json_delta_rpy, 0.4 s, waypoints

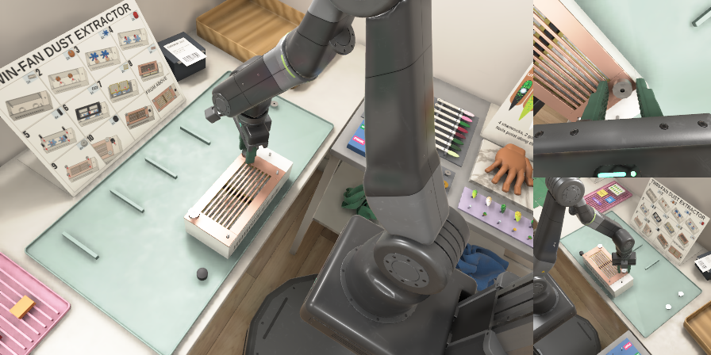R 462 -119 93, 0 0 -100, 80 -61 0, 35. Base. Camera 205 380 790, 21 -54 -82, -85 -51 12

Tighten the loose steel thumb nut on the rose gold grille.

{"arm": {"position": {"x": -0.2, "y": 0.2, "z": 0.9}, "rotation": {"roll": -0.1, "pitch": -0.2, "yaw": 50.4}}, "base": {"forward": 0.2, "left": 0.0, "turn_left": 0.0}}
